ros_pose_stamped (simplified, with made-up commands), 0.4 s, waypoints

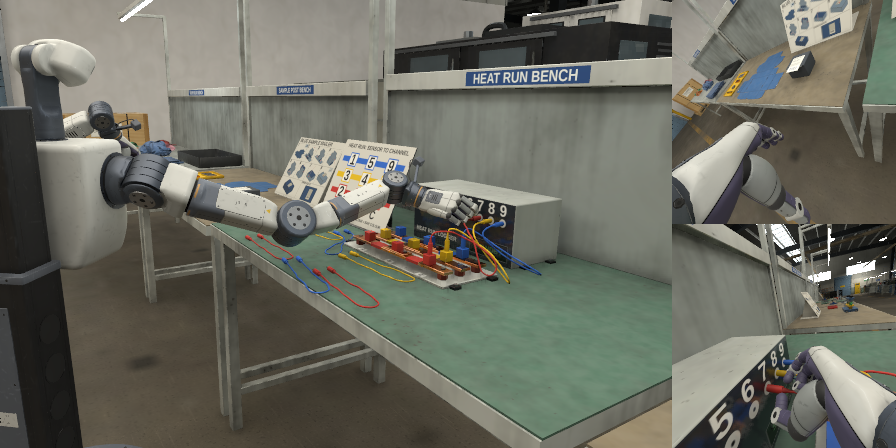R 416 -956 939, 35 -72 -60, -74 -60 29, 7, tips 18 31 107, 18 63 108, 6 43 74, -10 40 68, -22 40 58. L 583 127 1002, 0 0 -100, -100 0 0, 96, tips 15 12 123, 21 -106 124, 4 -106 125, -13 -107 122, -28 -104 102. Base. Camera -1006 -824 1252, 96 16 -23, 16 -99 0
right_pose: {position: {x: 0.4159, y: -0.9559, z: 0.9392}, orientation: {x: 0.832, y: -0.327, z: 0.331, w: 0.303}}
right_gripper: {position: 0.0067}
right_thumb: {thumb_x: 0.0178, thumb_y: 0.0313, thumb_z: 0.1065}
right_index: {index_x: 0.0178, index_y: 0.0626, index_z: 0.1076}
right_middle: {middle_x: 0.0064, middle_y: 0.0434, middle_z: 0.0739}
right_ring: {ring_x: -0.0101, ring_y: 0.0399, ring_z: 0.0679}
right_little: {little_x: -0.0217, little_y: 0.0396, little_z: 0.0580}
left_pose: {position: {x: 0.5827, y: 0.1275, z: 1.0024}, orientation: {x: 0.707, y: -0.707, z: 0.000, w: 0.001}}
left_gripper: {position: 0.0960}
left_thumb: {thumb_x: 0.0151, thumb_y: 0.0120, thumb_z: 0.1231}
left_index: {index_x: 0.0211, index_y: -0.1057, index_z: 0.1242}
left_middle: {middle_x: 0.0040, middle_y: -0.1062, middle_z: 0.1253}
left_ring: {ring_x: -0.0125, ring_y: -0.1069, ring_z: 0.1215}
left_little: {little_x: -0.0281, little_y: -0.1044, little_z: 0.1022}
base: {forward: 0.0000, left: 0.0000, turn_left: 0.000}

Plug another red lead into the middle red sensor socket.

right_pose: {position: {x: 0.3733, y: -0.8819, z: 0.9492}, orientation: {x: 0.881, y: -0.245, z: 0.311, w: 0.260}}
right_gripper: {position: 0.0062}
right_thumb: {thumb_x: 0.0179, thumb_y: 0.0318, thumb_z: 0.1062}
right_index: {index_x: 0.0181, index_y: 0.0621, index_z: 0.1080}
right_middle: {middle_x: 0.0063, middle_y: 0.0436, middle_z: 0.0735}
right_ring: {ring_x: -0.0103, ring_y: 0.0400, ring_z: 0.0663}
right_little: {little_x: -0.0216, little_y: 0.0395, little_z: 0.0593}
left_pose: {position: {x: 0.5822, y: 0.1277, z: 1.0034}, orientation: {x: 0.707, y: -0.707, z: 0.000, w: 0.000}}
base: {forward: 0.0000, left: 0.0001, turn_left: 0.000}
